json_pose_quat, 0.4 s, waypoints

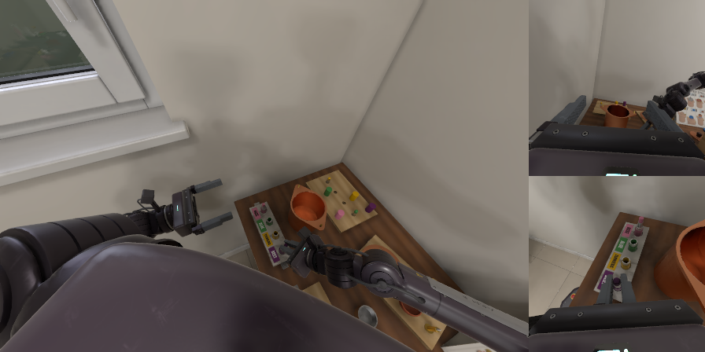R 302 34 94, 20 63 -75, 95 -30 0, 13. L 291 230 285, 73 -69 4, -69 -72 11, 110. Base. Camera 121 31 697, 55 24 -80, 41 -91 0
{"right": {"position": [0.302, 0.034, 0.094], "rotation": [0.210, -0.753, -0.554, -0.285], "gripper": 0.013}, "left": {"position": [0.291, 0.230, 0.285], "rotation": [0.305, 0.657, -0.219, 0.654], "gripper": 0.110}, "base": [0.000, 0.000, 0.000]}

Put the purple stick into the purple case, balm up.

{"right": {"position": [0.304, 0.040, 0.087], "gripper": 0.010}}
